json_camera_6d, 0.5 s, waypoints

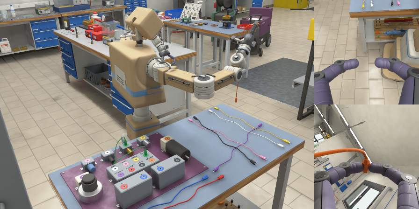R 504 -413 1453, 45 -86 23, -8 -30 -95, 7, tips 0 -13 130, 0 11 131. L 111 -303 2196, 48 84 -25, -81 31 -51, 26, tips 0 22 130, 0 -21 130. Base. Camera 906, -4 -90 -44
{"right": {"position": [0.504, -0.413, 1.453], "rotation": [-0.890, -0.406, 0.208, -0.085, -0.300, -0.950], "gripper": 0.007, "thumb": [0.000, -0.013, 0.130], "index": [0.000, 0.011, 0.131]}, "left": {"position": [0.111, -0.303, 2.196], "rotation": [0.348, -0.447, -0.824, -0.806, 0.307, -0.506], "gripper": 0.026, "thumb": [0.000, 0.022, 0.130], "index": [0.000, -0.021, 0.130]}, "base": [0.000, 0.000, 0.000]}

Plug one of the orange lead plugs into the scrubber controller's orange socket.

{"right": {"position": [0.495, -0.458, 1.454], "rotation": [-0.901, -0.433, 0.035, 0.028, -0.139, -0.990], "gripper": 0.000, "thumb": [0.000, 0.009, 0.112], "index": [0.000, -0.023, 0.098]}, "left": {"position": [0.110, -0.303, 2.195], "rotation": [0.348, -0.447, -0.824, -0.806, 0.307, -0.506], "gripper": 0.026, "thumb": [0.000, 0.022, 0.130], "index": [0.000, -0.021, 0.130]}, "base": [0.000, 0.000, 0.000]}
